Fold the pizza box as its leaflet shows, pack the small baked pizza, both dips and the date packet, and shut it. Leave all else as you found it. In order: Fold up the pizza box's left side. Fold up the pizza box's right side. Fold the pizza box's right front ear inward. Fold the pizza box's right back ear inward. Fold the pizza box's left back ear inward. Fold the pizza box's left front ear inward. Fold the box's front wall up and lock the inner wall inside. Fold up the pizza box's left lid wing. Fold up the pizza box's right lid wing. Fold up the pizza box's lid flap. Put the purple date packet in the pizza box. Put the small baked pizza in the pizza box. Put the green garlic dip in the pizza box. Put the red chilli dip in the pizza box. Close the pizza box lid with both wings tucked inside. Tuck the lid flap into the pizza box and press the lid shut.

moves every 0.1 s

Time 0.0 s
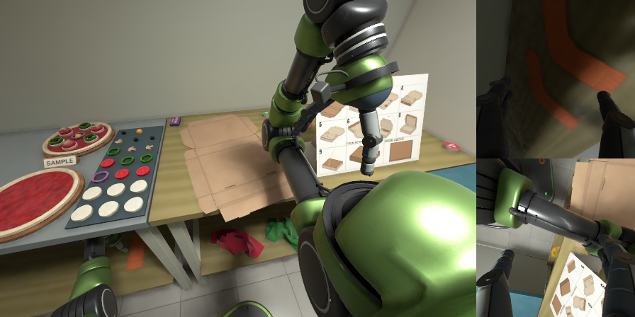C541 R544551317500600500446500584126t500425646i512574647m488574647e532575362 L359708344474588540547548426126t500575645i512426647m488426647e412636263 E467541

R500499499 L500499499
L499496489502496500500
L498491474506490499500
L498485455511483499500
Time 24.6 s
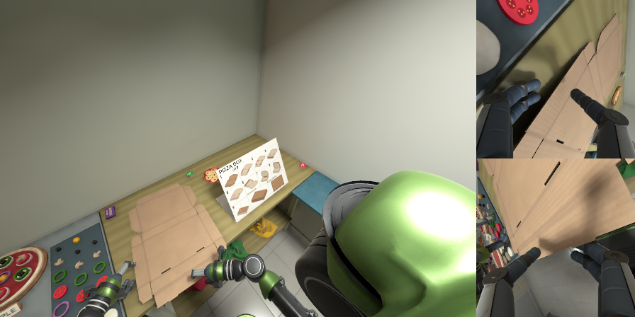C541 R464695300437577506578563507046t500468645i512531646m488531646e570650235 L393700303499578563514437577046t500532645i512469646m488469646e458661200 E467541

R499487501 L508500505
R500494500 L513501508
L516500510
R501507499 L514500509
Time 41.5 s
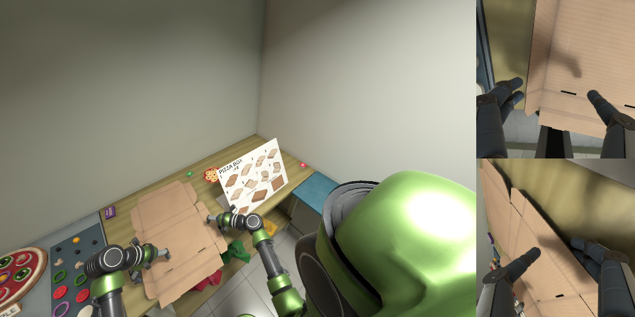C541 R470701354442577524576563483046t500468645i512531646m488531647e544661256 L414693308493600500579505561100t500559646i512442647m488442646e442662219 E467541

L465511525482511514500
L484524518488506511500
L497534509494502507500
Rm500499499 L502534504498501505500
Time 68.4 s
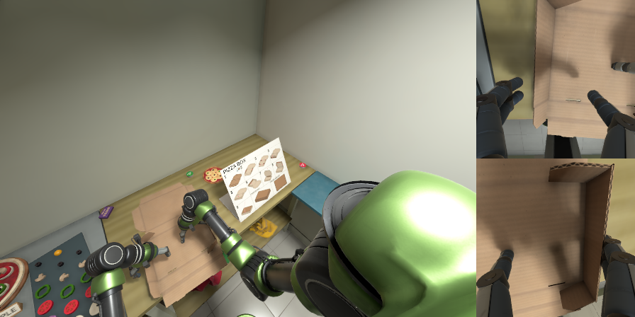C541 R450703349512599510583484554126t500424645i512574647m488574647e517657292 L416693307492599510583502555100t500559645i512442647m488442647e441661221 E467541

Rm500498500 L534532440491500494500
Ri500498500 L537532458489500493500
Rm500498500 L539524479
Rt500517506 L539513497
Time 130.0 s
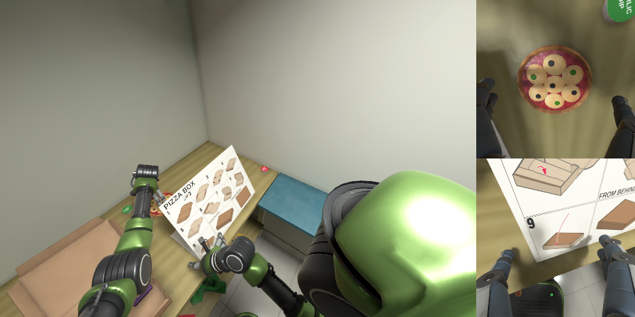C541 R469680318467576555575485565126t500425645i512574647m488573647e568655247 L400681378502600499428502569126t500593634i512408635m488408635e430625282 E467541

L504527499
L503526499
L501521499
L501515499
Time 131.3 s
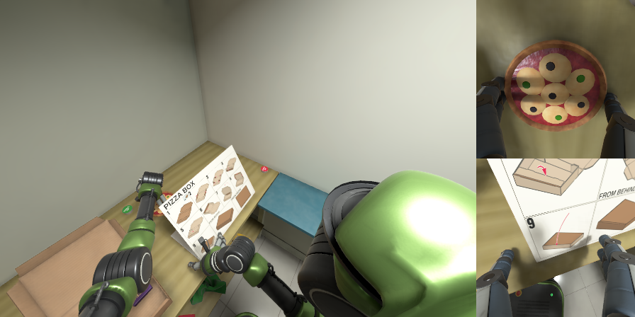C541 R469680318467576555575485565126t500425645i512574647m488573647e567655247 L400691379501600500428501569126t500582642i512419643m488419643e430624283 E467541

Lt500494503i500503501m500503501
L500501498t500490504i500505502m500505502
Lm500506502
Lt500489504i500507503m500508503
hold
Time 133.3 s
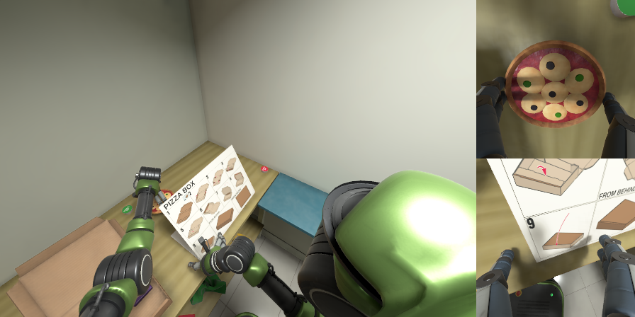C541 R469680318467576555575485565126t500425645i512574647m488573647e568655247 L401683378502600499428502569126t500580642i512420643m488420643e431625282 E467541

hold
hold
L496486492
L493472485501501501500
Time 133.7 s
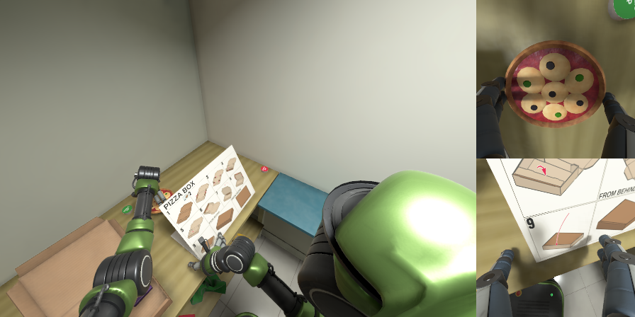C541 R469680317467576555575485565126t500425645i512574647m488573647e568655247 L400681377502600499428502569126t500580642i512420643m488420643e431625281 E467541

L492459475
L494453466501500501500
L499453459500498501500
L503456453500497501500
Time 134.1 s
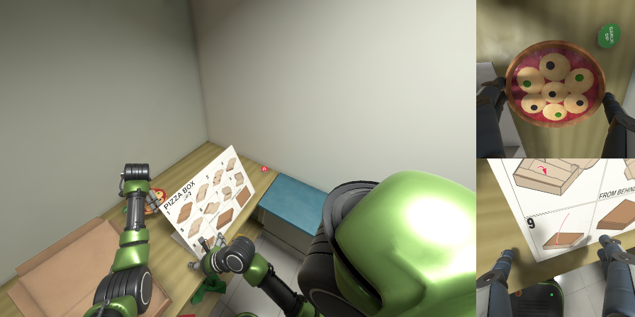C541 R469680318467576555575485565126t500425645i512574647m488573647e568655247 L398666366500600501427500569126t500580642i512420643m488420643e431634274 E467541

L506461449500495500500t500492504m500508504
L508466445499493500500
L507473441499491500500
L506479438499490500500
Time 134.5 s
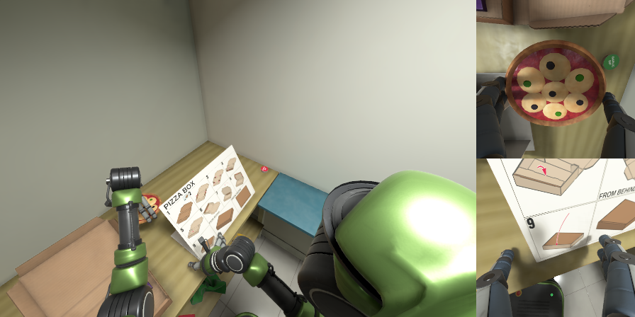C541 R469680318467576555575485565126t500425645i512574647m488573647e567655247 L401655348500600501422499563126t500580642i512420643m488420643e432642265 E467541

L503486436499489499500
L501492435499488499500
L498498435499486499500
L496502435499485500500
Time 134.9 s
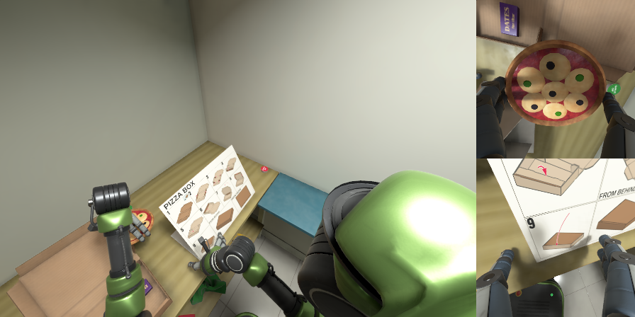C541 R469680318467576555575485565126t500425645i512574647m488573647e567655247 L401653326500600501414500551126t500580642i512420643m488420643e434650254 E467541

L494505436499484500500
L493508436499484500500
L492510436499483500500
L492512436499482500500
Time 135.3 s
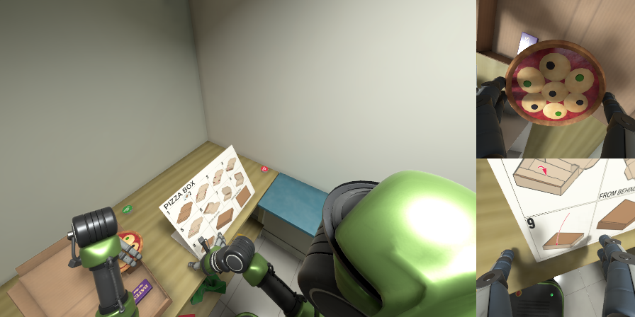C541 R469680318467576555575485565126t500425645i512574647m488573647e567655247 L398655305500600501406500533126t500580642i512420643m488420643e436656240 E467541

L493513437499482500500
L493515437499482500500
L493516438499482500500
L493519439499482500500
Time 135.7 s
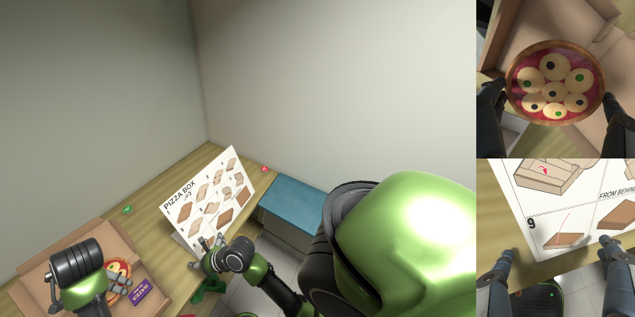C541 R469680318467576555575485565126t500425645i512574647m488573647e567655247 L395661284500600501401500513126t500580642i512420643m488420643e440661224 E467541

L493522441499483499500
L492525443499484499500
L493525451499486499500
L495525462499489499500
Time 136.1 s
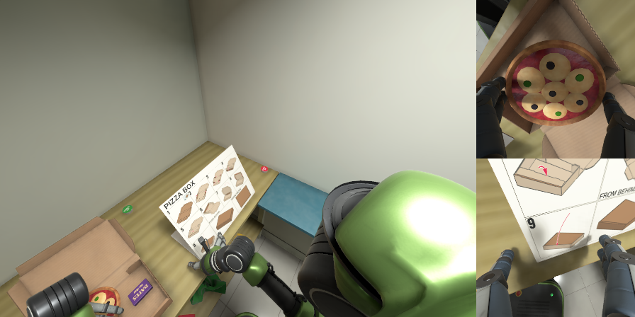C541 R469680318467576555575485565126t500425645i512574647m488573647e567656248 L393669266502600501400502494126t500580642i512420643m488420643e447662208 E467541

L498531477500493499500
L499538489
L500540496500499500500
L501538499
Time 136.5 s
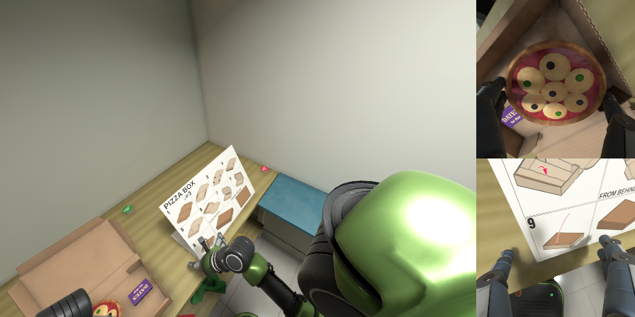C541 R469680318467576555575485565126t500425645i512574647m488573647e567656248 L392682262502600501401503490126t500580642i512420643m488420643e453662200 E467541

L501530499
L501523500
L501514499
L501508500
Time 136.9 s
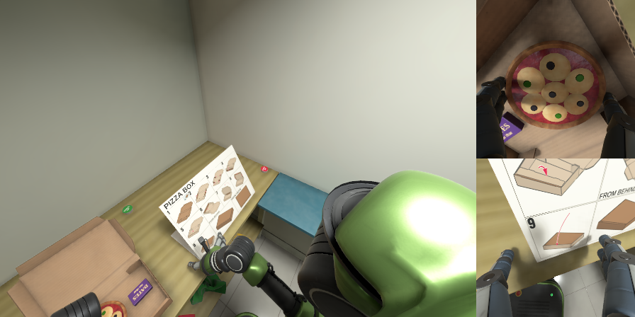C541 R469680318467576555575485565126t500425645i512574647m488573647e567656248 L392689262502600500401502490126t500581642i512420643m488420643e455661197 E467541

hold
L500502500t500494503i500505503m500506503
Lt500498501i500502501m500502501
Lt500501500i500500499m500499500
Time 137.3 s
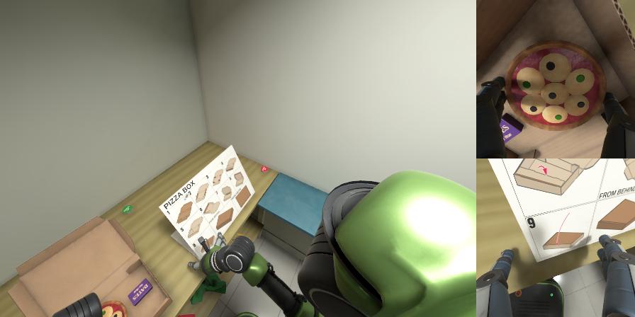C541 R469680318467576556575485565126t500425645i512574647m488573647e567655248 L392690262502600501401502490126t500582642i512419643m488419643e455661196 E467541

Lt500502499i500498499m500498499
Lt500503498i500497498m500497498
Lt500503497i500496497m500496497
Lt500508493i500492494m500492493
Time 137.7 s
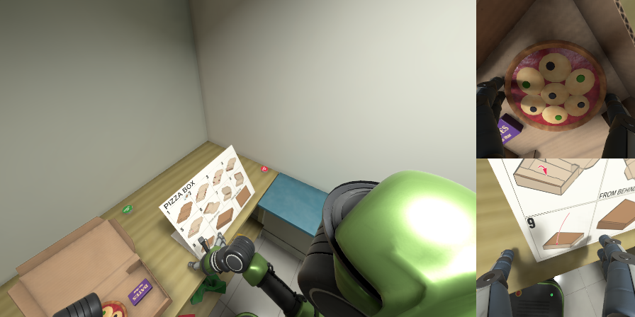C541 R469680318467576555575485565126t500425645i512574647m488573647e567655248 L392690262502600500401502490126t500585639i512416640m488416641e456661196 E467541

Lt500509493i500494496m500493495
Lt500506496i500495497m500495496
Lt500502499
Lt500499501
Lt500499501
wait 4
L501500500
hold
hold
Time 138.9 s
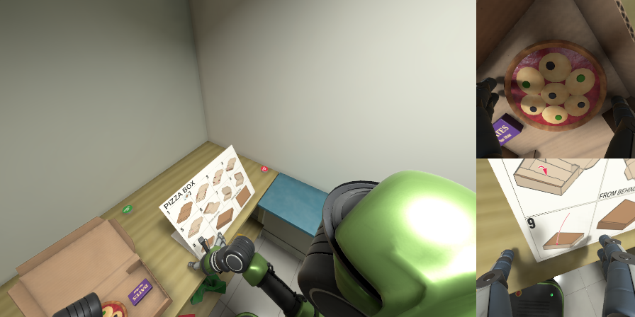C541 R469680318467576555575485565126t500425645i512574647m488573647e567655248 L392690262502600500401502490126t500591635i512410636m488410636e456661196 E467541

hold
L501495499
L501489499
L500477500
L500468500
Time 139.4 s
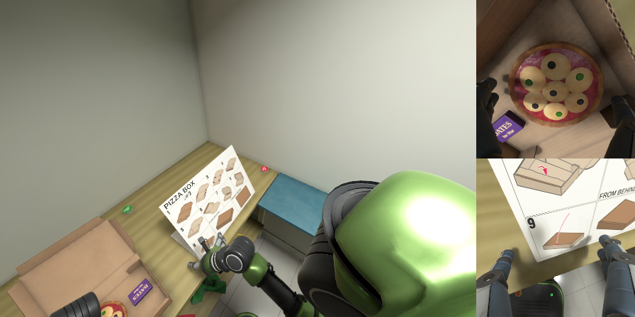C541 R469680318467576556575485565126t500425645i512574647m488573647e567655248 L393687262502600500401502490126t500591635i512410636m488410636e455661197 E467541

L500460500
L500458500499502500500t500495503i500504503m500505503
L495463504497512498500t500487508i500512508m500512508
L488471509494524497500t500488508i500512508m500512508
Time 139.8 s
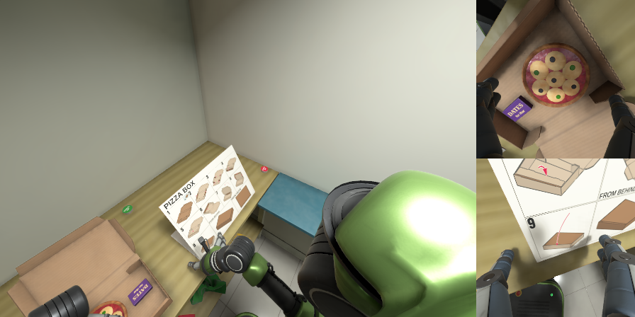C541 R469680318467576556575485565126t500425645i512574647m488573647e567655248 L392674262503600500400502494126t500587638i512414639m488414639e451662203 E467541

L475472516494536497500t500490507i500512507m500511507
L462468522495541498500t500490504i500512504m500511505
L452463529503535500500t500488503i500512503m500511503
L447460533512522501500t500489501i500511501m500510501
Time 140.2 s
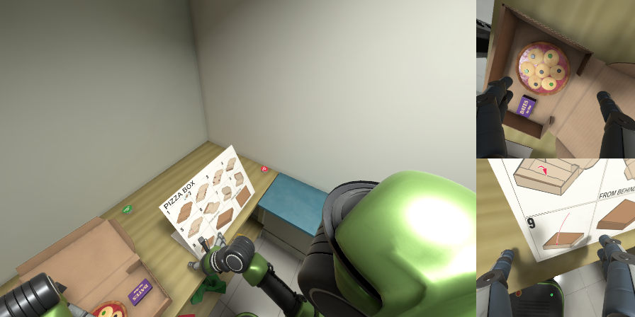C541 R469680318467576555575485565126t500425645i512574647m488573647e567655248 L381663269504600493407506535126t500572645i512429646m488428646e439662217 E467541

L452461537523502499500t500488500i500513500m500513500
R501499499 L459464539530483494500t500489500i500512500m500512500
L469468540534471489500t500489500i500512500m500512500
L476471540534465486500t500489500i500512500m500512500
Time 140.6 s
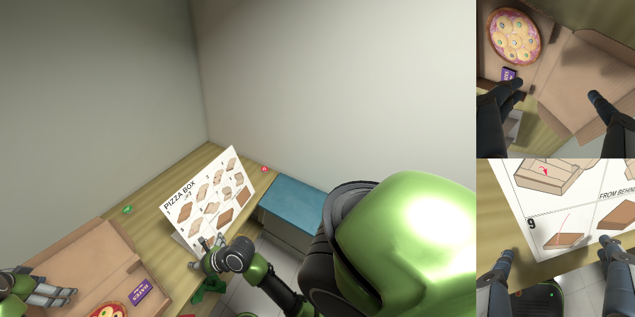C541 R469680318467576555575485565126t500425645i512574647m488573647e568655247 L366651283508597524404501527098t500558646i512444647m488443646e426658226 E467541

L480474540533462484500t500489500i500512500m500512500
L482474540532461482500t500489500i500512500m500512500
L482475540531461481500t500489500i500505500m500511500
L482474541531461480500t500496500i500505500m500505500
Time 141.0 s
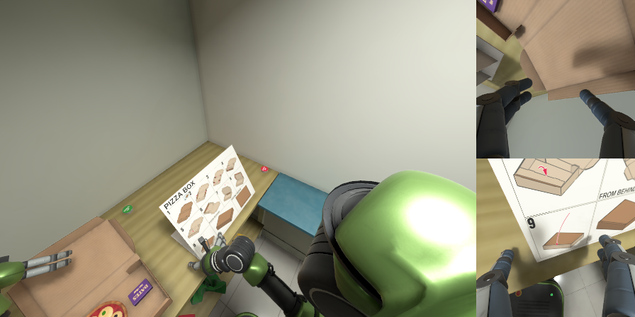C541 R469680318467576555575485565126t500425645i512574647m488573647e568655247 L359642298506579562403519486072t500545646i512457647m488457646e421656229 E467541

L482475542531461480500t500496500i500503500m500504500
L483475542530461479500i500504500
L484476542530461479500t500497500i500502500
L484478542529461478500t500497500i500503500m500503500
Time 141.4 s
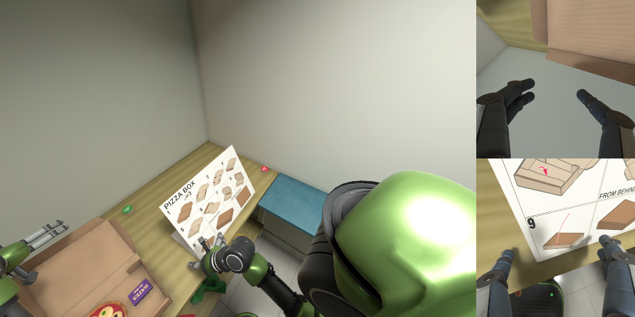C541 R469680318467576556575485565126t500425645i512574647m488573647e568655247 L353633313488553584425551458065t500541646i512460647m488460646e419655233 E467541

L486480542529460478500t500499500i500501500m500501500
L488482541529460478500
L491487540528460478500i500499500
L493490538528461477500
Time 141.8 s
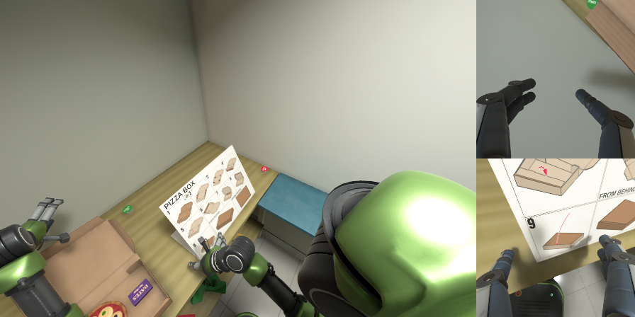C541 R469680318467576556575485565126t500425645i512574647m488573647e568655247 L347627328458530586464581454062t500540646i512461647m488461646e420653240 E467541

L497495536528461477500
L500500535527460476500
L503506534526460475500
L505510533526461474500
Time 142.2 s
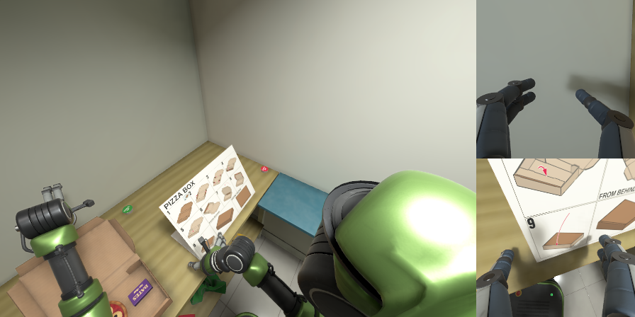C541 R469680318467576556575485565126t500425645i512574647m488573647e568655247 L346626340429521567507597476062t500540646i512461647m488461646e421649249 E467541

L507516531525461473500
L508522530524461472500
L509527529522462470500
L510532528521463468500
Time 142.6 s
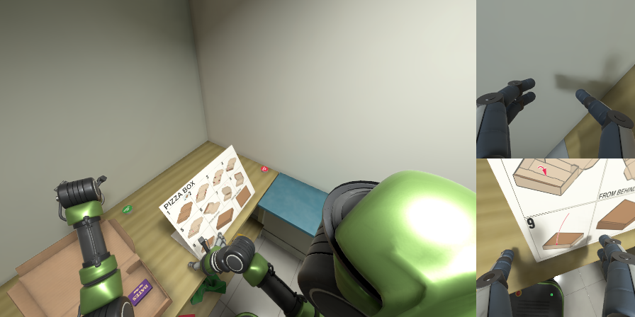C541 R469680318467576556575485565126t500425645i512574647m488573647e568655247 L348633351413533537540590515063t500540646i512461647m488461646e422643260 E467541

L510536526520463467500
L510539524519463466500
L512541522518464465500
L513543521518465464500
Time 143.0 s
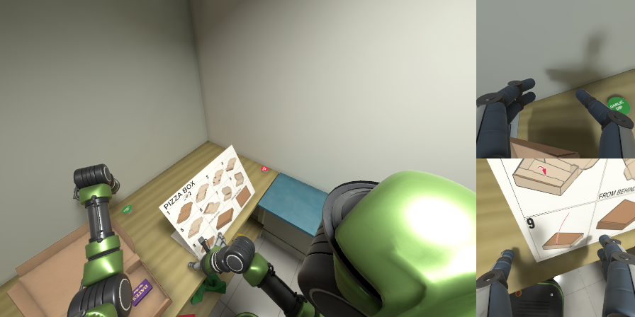C541 R469680318467576555575485565126t500425645i512574647m488573647e568655247 L351647359421561510555563555063t500540646i512461647m488461646e419633270 E467541

L514544519517465464500
L515545518517465463500
L515546516517464464500
L515546515517465465500
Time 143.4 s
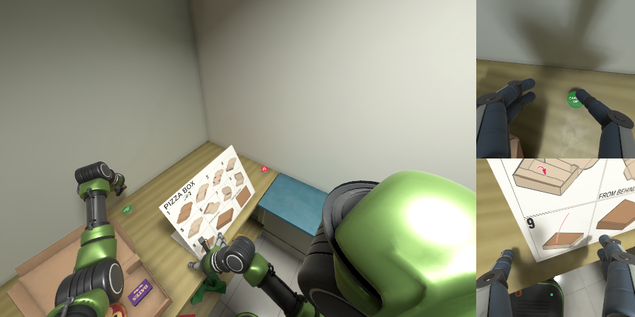C541 R469680318467576555575485565126t500425645i512574647m488573647e568655247 L357664366452588498544527586063t500540646i512461647m488461646e414625275 E467541

L512541513516469469500
L509535509514474475500
L505522505509483485500
L503511501505492493500
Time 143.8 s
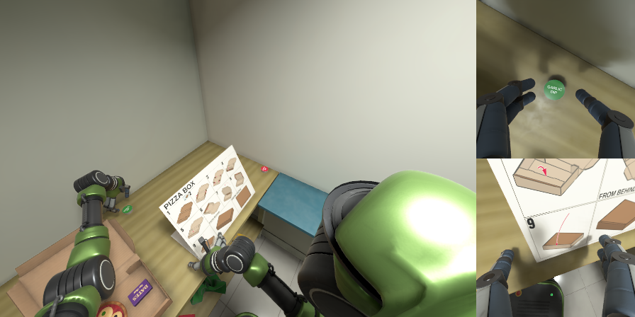C541 R469680318467576555575485565126t500425645i512574647m488573647e568655247 L361677370481598502518502598063t500540646i512461647m488461646e410623276 E467541

hold
hold
L500499499
L500499499500500500500
hold
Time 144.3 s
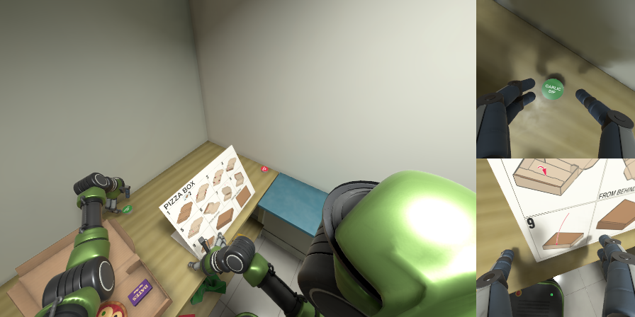C541 R469680318467576555575485565126t500425645i512574647m488573647e568655247 L361678370483599503516500599063t500540646i512461647m488461646e410623275 E467541

hold
L503509496t500501500i500499500m500499500
L506520493
L506527493
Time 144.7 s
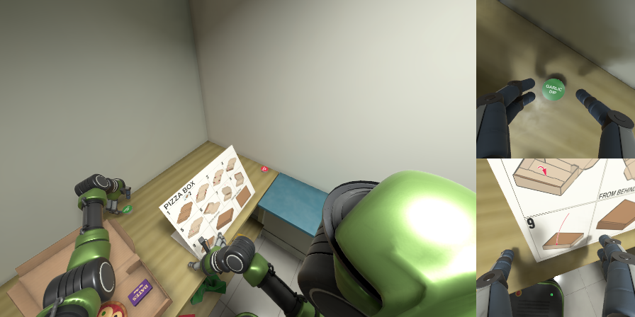C541 R469680318467576555575485565126t500425645i512574647m488573647e568655247 L362681369483599503516500599063t500541646i512460647m488461646e410625274 E467541

L503526496m500499500
L501521498
L501515499
L501508499
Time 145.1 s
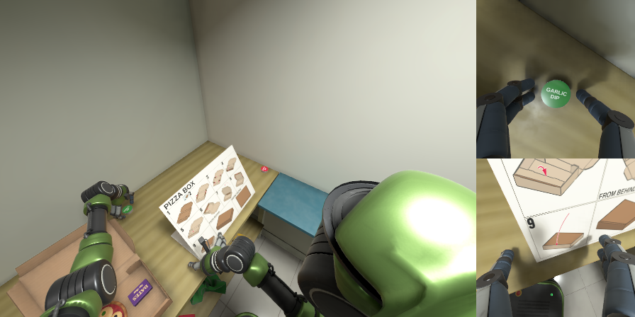C541 R469680318467576555575485565126t500425645i512574647m488573647e568655247 L363688369483599503516500599064t500541646i512460647m488460646e411625274 E467541

hold
hold
Lt500496500i500504500m500504501
Lt500488500i500512500m500512501
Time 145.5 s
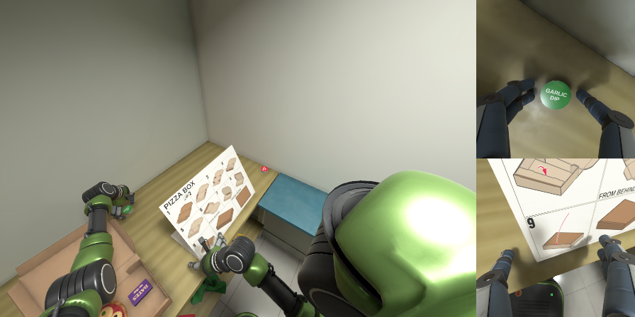C541 R469680318467576555575485565126t500425645i512574647m488573647e568655247 L362689369483599503516500599063t500541646i512460647m488460646e410625274 E467541

Lt500488500i500512500m500512500
Lt500488500i500512500m500512500
Lt500488500i500512500m500512500
Lt500494500i500505500m500512500
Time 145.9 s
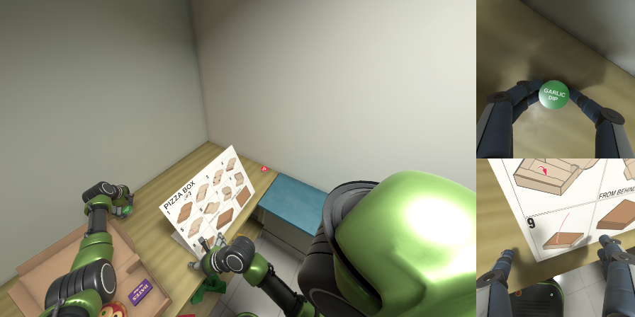C541 R469680318467576555575485565126t500425645i512574647m488573647e568655247 L362689369483599502516500599039t500527646i512473647m488469647e410625275 E467541

Lt500498499i500502499m500501500
Lt500495498i500505498m500502499
Lt500491497i500507498m500504499
Lt500490497i500508498m500505499
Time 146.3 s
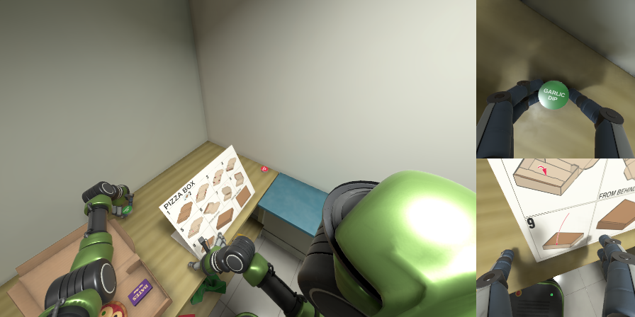C541 R469680318467576555575485565126t500425645i512574647m488573647e568655247 L362689369483599502516500599038t500526646i512473647m488470646e410625275 E467541

Lt500490497i500509498m500507499
hold
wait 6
L500498499
L500494499
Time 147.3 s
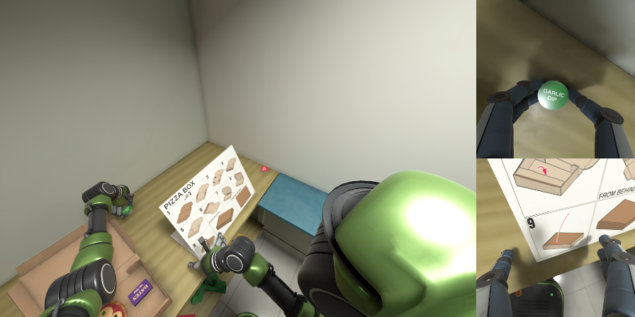C541 R469680318467576555575485565126t500425645i512574647m488573647e568655247 L363689369483599502516500599037t500525645i512473647m488470646e410625274 E467541

L500486499
R502498500500499499500t500505500i500496500m500496500 L502477498500500499500
R512492501500492494500t500513500i500488500m500488500 L507468494499502494500
R525485505502484488500 L514461490498504489500t500494499i500507498m500504499
